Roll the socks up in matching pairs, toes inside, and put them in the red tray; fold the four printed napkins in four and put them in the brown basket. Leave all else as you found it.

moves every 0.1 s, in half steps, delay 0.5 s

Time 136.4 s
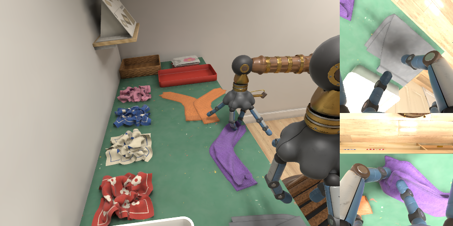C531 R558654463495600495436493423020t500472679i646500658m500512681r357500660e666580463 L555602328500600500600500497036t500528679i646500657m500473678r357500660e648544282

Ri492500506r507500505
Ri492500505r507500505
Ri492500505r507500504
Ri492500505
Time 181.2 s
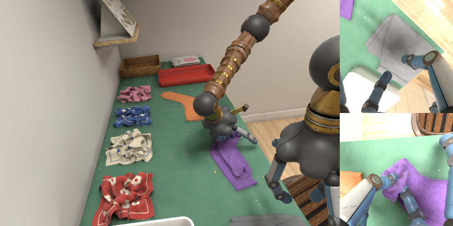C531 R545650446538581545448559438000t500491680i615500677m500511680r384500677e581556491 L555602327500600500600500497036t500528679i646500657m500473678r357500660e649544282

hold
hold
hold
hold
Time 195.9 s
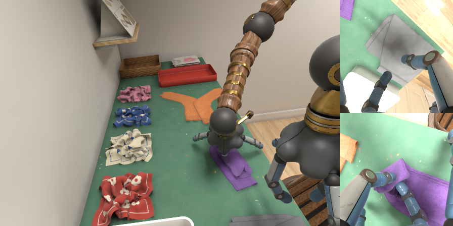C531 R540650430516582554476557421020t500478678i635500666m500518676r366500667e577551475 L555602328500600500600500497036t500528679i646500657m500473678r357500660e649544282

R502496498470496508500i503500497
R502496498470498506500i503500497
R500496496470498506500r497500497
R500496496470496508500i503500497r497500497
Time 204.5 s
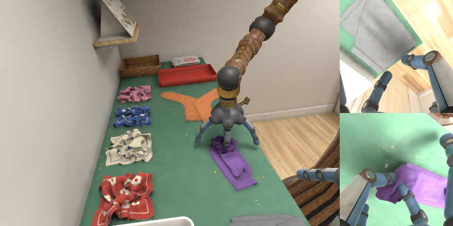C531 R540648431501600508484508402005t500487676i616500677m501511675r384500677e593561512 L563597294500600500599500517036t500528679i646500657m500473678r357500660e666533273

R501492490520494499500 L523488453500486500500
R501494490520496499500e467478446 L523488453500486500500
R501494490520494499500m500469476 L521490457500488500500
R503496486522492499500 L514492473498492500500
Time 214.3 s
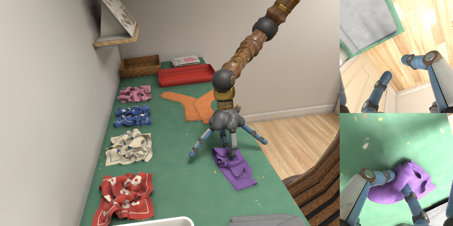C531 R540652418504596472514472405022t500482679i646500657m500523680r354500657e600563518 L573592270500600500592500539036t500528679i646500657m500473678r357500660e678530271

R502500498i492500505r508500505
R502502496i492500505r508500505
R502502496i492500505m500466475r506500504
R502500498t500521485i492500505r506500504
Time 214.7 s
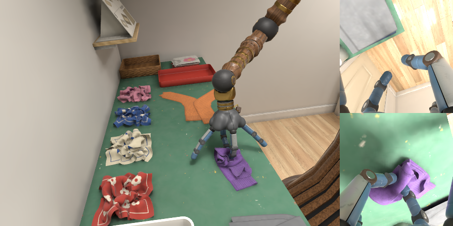C531 R540652416504596471514471405009t500488676i637500665m500517677r363500664e600564517 L573592269500600500592500539036t500528679i646500657m500473678r357500660e678530271

Rt500521486i493500504m500467476r507500504
R502500500498500500500r507500504
Rr507500504
Ri498500501r505500503
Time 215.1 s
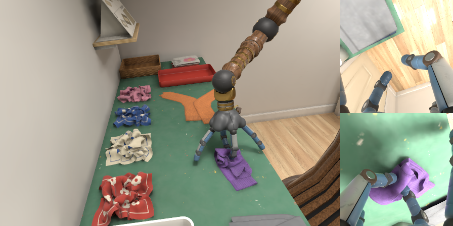C531 R540652415504595470514470406009t500488676i628500671m500516677r372500670e600564517 L573592270500600500592500539036t500528679i646500657m500473678r357500660e678530271

hold
Rr502500501
Ri499500500
Rt500520486m500468477
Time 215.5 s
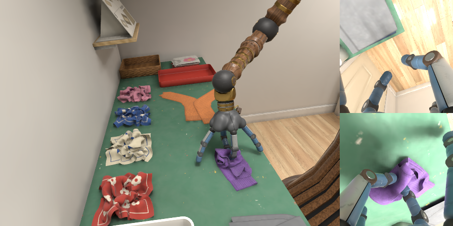C531 R540652415504595470514469406009t500488676i620500675m500516677r380500675e601564517 L573592270500600500592500539036t500528679i646500657m500473678r357500660e678530271

Ri499500500
Ri497500501
hold
Rt500521486m500467476
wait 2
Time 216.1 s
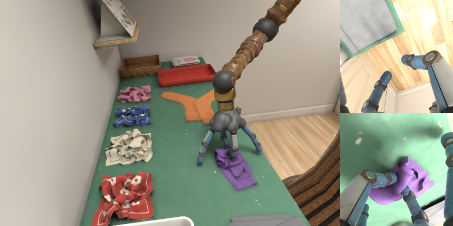C531 R540652415504595470514469406009t500488676i615500677m500516677r384500677e601564517 L573592270500600500592500539036t500528679i646500657m500473678r357500660e678530271

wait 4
Rm500468477
Rt500520486
hold
hold
Rm500467476
Rt500521486
hold
hold
R502496498510500501500
R504492494518500503500
R504490492522500505500
R504490494522498505500t500521486m500468477
R502488494522498503500t500521486
R504488494522500503500t500521486m500469478
R504490496522500505500t500520486m500470479
R504490496524498505500
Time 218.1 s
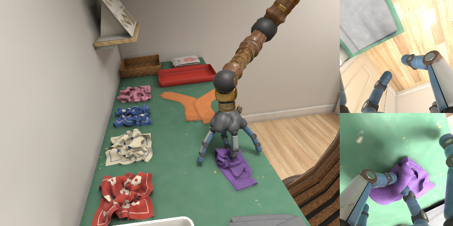C531 R541651414503598478514478403009t500488676i615500677m500516677r384500677e596562513 L573592270500600500592500539036t500528679i646500657m500473678r357500660e678530271

R504490492524498505500t500520487m500471480e457476448
R505490486524498505500m500472481
R505490486524498505500t500520487
R505490486524498505500m500473482
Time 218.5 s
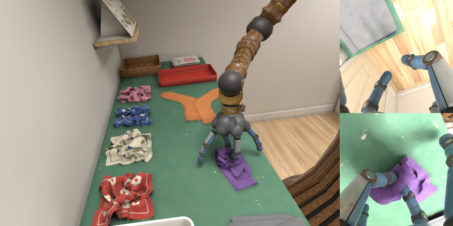C531 R541649413501600495515495401009t500487677i615500677m500515677r384500677e589559506 L573592269500600500592500539036t500528679i646500657m500473678r357500660e678530271

R505490486524496505500t500520487m500474482
R505490486524496505500t500519487m500475483
R503490488526498504500t500519488m500476484
R505492486526498504500
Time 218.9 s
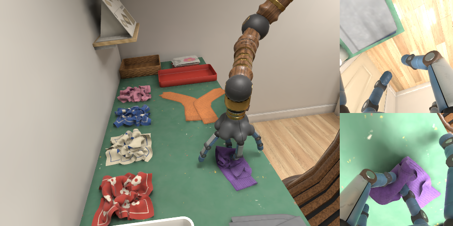C531 R541647411498599514516514402009t500486678i615500677m500514676r384500677e581555495 L573592269500600500592500539036t500528679i646500657m500473678r357500660e678530271

R507496482524498507500
R507498480522496507500
R509500479522496507500
R509500479524496507500m500478486
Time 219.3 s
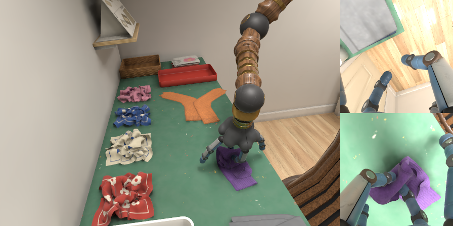C531 R541645409494595532518532407009t500485678i615500677m500514676r384500677e576551481 L573592269500600500592500539036t500528679i646500657m500473678r357500660e678530271

R509500479524496507500t500519488
R509502479522498505500
R507504486516498505500m501479487
R503504490510498503500m501480487
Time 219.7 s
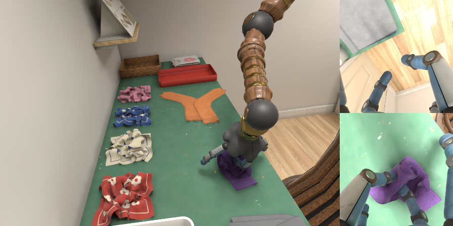C531 R542645405490587549518550415009t500485679i615500677m499513675r384500677e575548463 L573592269500600500592500539036t500528679i646500657m500473678r357500660e678530271

R504506492508498504500t500519488
R504506492508498504500m501481488
R506508492508498504500
R506506492506498502500
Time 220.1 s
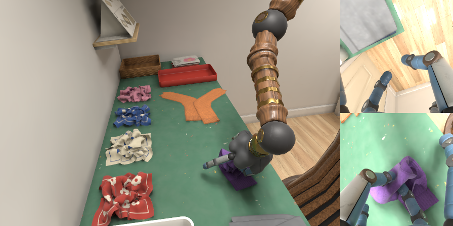C531 R544645400486576563517565426009t500484679i615500677m499512675r384500677e580544445 L573592269500600500592500539036t500528679i646500657m500473678r357500660e678530271

R506502496504498502500
hold
hold
hold
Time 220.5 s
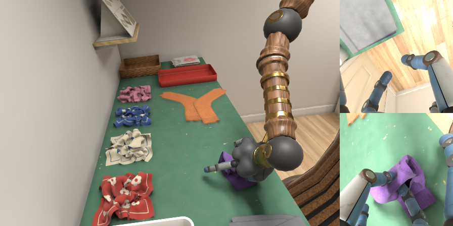C531 R544647398484571568517570431008t500484679i615500677m499512675r384500677e585543434 L573592270500600500592500539036t500528679i646500657m500473678r357500660e678530271

hold
hold
hold
hold
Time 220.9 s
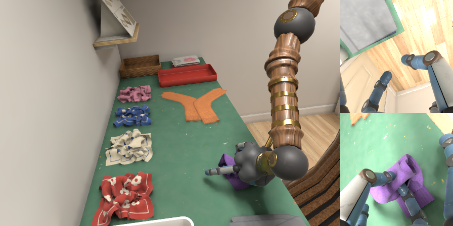C531 R544647397483569570517572433008t500484679i615500677m499512675r384500677e588543431 L573592269500600500592500539036t500528679i646500657m500473678r357500660e678530271

R502496504
hold
hold
hold
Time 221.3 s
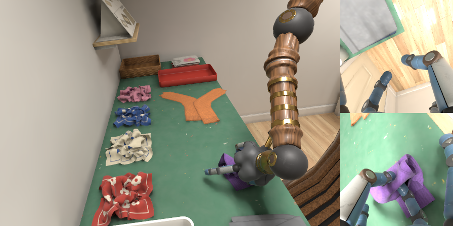C531 R544647397483569570517572433008t500484679i615500677m499512675r384500677e588543431 L573592270500600500592500539036t500528679i646500657m500473678r357500660e678530271

hold
hold
hold
hold
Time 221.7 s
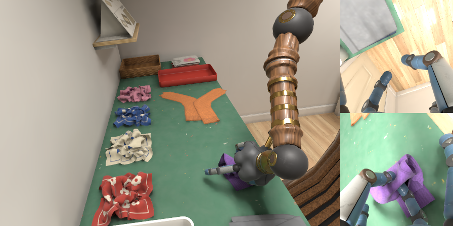C531 R544647397483569570517572433008t500484679i615500677m499512675r384500677e587543431 L573592269500600500592500539036t500528679i646500657m500473678r357500660e678530271

hold
R504496498488502497500
R504496494474504494500t500513491i506500497m501487492r494500497
R502498496469502492500t500499496i519500490m501503499r483500491
R504500496469500492500t500487499i521500488m501517503r479500488e466510572
R504498494470500494500t500485501i516500490m500519504r481500488
R504496494470502494500t500486502i514500489m500518504r487500490
R504498494469502492500t500494501i511500491m500509502r491500492
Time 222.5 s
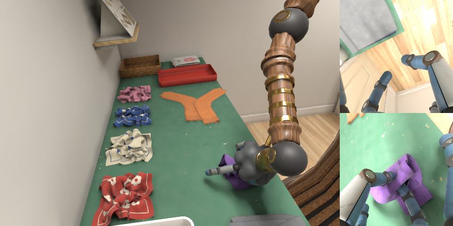C531 R545647396485576563517565426009t500484679i616500677m499512675r383500677e583544439 L573592269500600500592500539036t500528679i646500657m500473678r357500660e678530271

R504498494469500492500t500499500m500502500r494500494
R504496494469500492500m500498500
R504496494469500492500
R504496494469500492500t500501500
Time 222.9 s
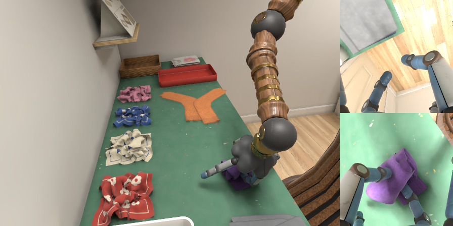C531 R545648393489589544520546413042t500469679i638500664m500530678r360500663e577547457 L573592270500600500592500539036t500528679i646500657m500473678r357500660e678530271

R504496496469500492500
R502494498470500494500
R502494500470500494500e517516555
R502496502469500492500
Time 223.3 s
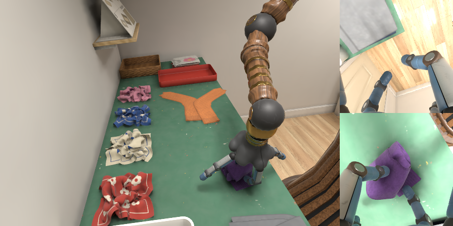C531 R546647390495597523522523405045t500467679i646500658m500532679r355500658e577552472 L573592270500600500592500539036t500528679i646500657m500473678r357500660e678530271

R502496504471500492500
R502500504
R502504502494500498500
R502506500498500500500
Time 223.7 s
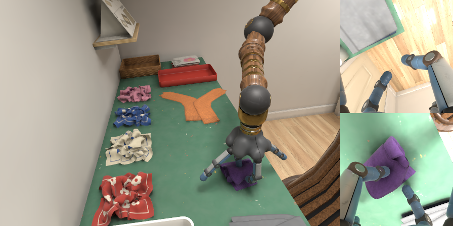C531 R546647388500600500523500403044t500468679i646500658m500532679r354500657e581556485 L573592269500600500592500539036t500528679i646500657m500473678r357500660e678530271

R502504502
R502502502
hold
hold
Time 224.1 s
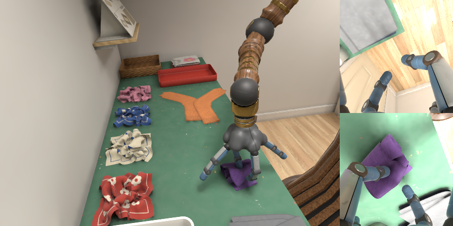C531 R546647388503599487523486404044t500468679i646500658m500532679r354500657e586559492 L573592270500600500592500539036t500528679i646500657m500473678r357500660e678530271

hold
hold
hold
R502500502t500501500
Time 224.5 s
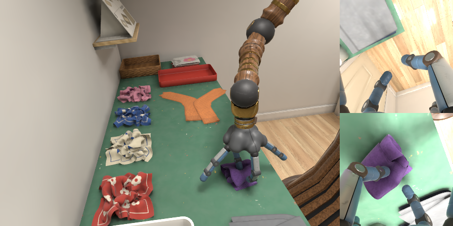C531 R546648388503599487523486404044t500468679i646500658m500532679r354500657e586559492 L573592269500600500592500539036t500528679i646500657m500473678r357500660e678530271

R502500500
hold
R500500502
hold
Rt500499500
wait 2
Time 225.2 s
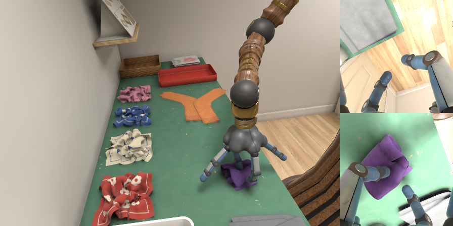C531 R546648388503599487523486404043t500469679i646500658m500532679r354500657e586559491 L573592269500600500592500539036t500528679i646500657m500473678r357500660e678530271

R502490502
R502482502
R502480502
R502480502
R502480502
R502480502
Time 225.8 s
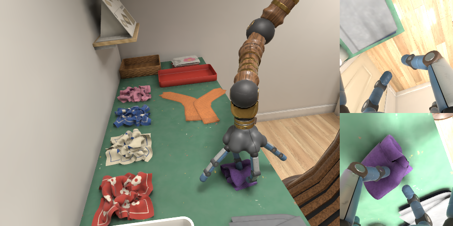C531 R546648388503599487523486404044t500468679i646500658m500532679r354500657e586559492 L573592269500600500592500539036t500528679i646500657m500473678r357500660e678530271

R502480502
R502480502
R502488502
hold
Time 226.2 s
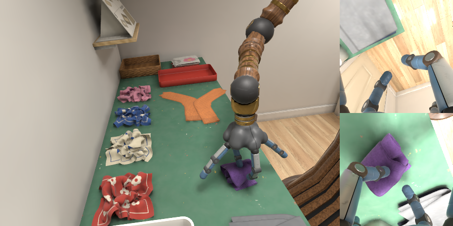C531 R546643388503599487523486404044t500468679i646500658m500532679r354500657e585559493 L573592269500600500592500539036t500528679i646500657m500473678r357500660e678530271

R500498502
hold
hold
hold
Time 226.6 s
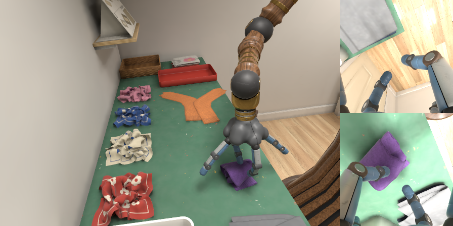C531 R546639388503599486523486404044t500468679i646500658m500532679r354500657e585558493 L573592269500600500592500539036t500528679i646500657m500473678r357500660e678530271

R502500504502500500500t500494500m500506500
R502500506504500502500t500489500m500511500
R500500508t500485500m500516500
R500500508504500502500t500483500m500518500
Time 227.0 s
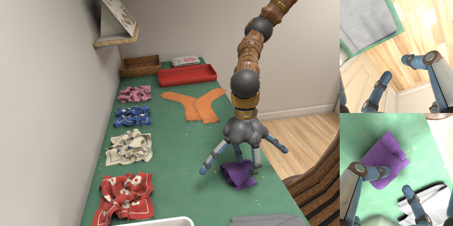C531 R546639388503599487523486404044t500468679i646500658m500532679r354500657e584558493 L573592269500600500592500539036t500528679i646500657m500473678r357500660e678530271

R500500508t500483500m500519500
R500500508504500500500t500487500m500514500
R500500508504498500500
R500498506504498502500
R500500506504500502500
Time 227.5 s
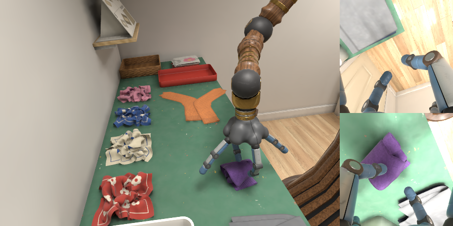C531 R546640389502599489523489403070t500455679i646500658m500544679r354500657e584558493 L573592269500600500592500539036t500528679i646500657m500473678r357500660e678530271

R502500508504500502500
R500500508
R500500508504500502500
R500500508
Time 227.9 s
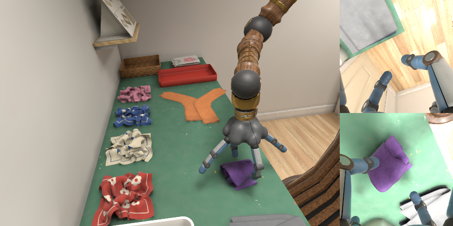C531 R546640390502600492523492403101t500439679i646500658m500560679r354500657e583557492 L573592269500600500592500539036t500528679i646500657m500473678r357500660e678530271

R500500506504500502500
R500500508
R502500508504498500500
R502500508504498500500
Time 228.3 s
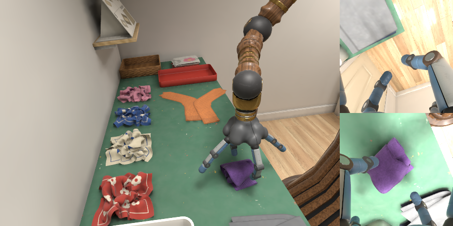C531 R545640391501600495523494403102t500439679i646500658m500561679r354500657e583557492 L573592269500600500592500539036t500528679i646500657m500473678r357500660e678530271

R500502506504500502500
R500510504
R502518502e495496490
R502524502
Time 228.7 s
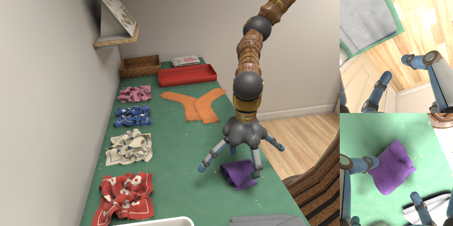C531 R545641393500600498524498403102t500439679i646500658m500561679r354500657e582556491 L573592269500600500592500539036t500528679i646500657m500473678r357500660e678530271

R502524502
R502524504
R502522504
R502522502
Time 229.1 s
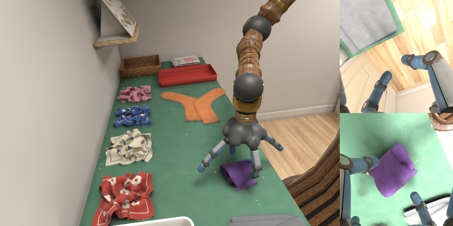C531 R545643394500600500524500403102t500439679i646500658m500561679r354500657e581556490 L573592269500600500592500539036t500528679i646500657m500473678r357500660e678530271

R502522502
R500516502
R500508502
R502506502
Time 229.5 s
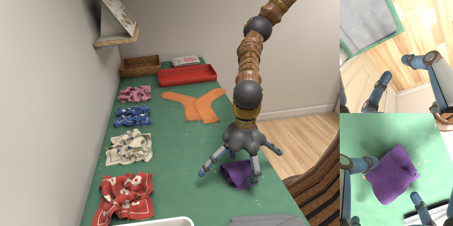C531 R545648394500600500524500403102t500439679i646500658m500561679r354500657e583557489 L573592269500600500592500539036t500528679i646500657m500473678r357500660e678530271

R502506502
R502506502
R502504502
hold
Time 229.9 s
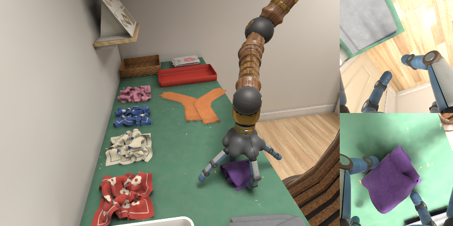C531 R545653394500600500524500403102t500439679i646500658m500561679r354500657e583557488 L573592269500600500592500539036t500528679i646500657m500473678r357500660e678530271

R500500502
hold
hold
Rt500503500m500497500
